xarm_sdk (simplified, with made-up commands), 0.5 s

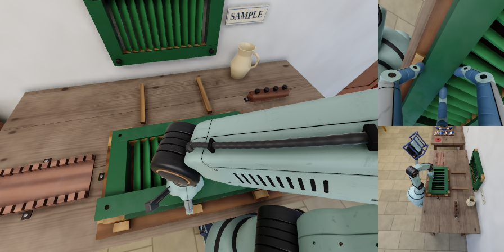R 131 191 67, 0 0 -100, 100 0 0, 59, tips 0 -45 147, 27 21 145, -27 21 145. Base. Head -11 56. Camera 46 196 517, 55 -11 -83, -19 -98 0
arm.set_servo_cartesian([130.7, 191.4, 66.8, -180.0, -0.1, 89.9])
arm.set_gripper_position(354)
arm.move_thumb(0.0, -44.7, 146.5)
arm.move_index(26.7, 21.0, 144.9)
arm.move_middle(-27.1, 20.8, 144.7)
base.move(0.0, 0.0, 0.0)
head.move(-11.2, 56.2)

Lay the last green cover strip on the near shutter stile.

arm.set_servo_cartesian([120.0, 182.3, 56.3, -179.0, 0.1, 90.0])
arm.set_gripper_position(268)
arm.move_thumb(0.0, -25.8, 142.5)
arm.move_index(16.9, 9.3, 141.0)
arm.move_middle(-17.6, 9.8, 140.9)
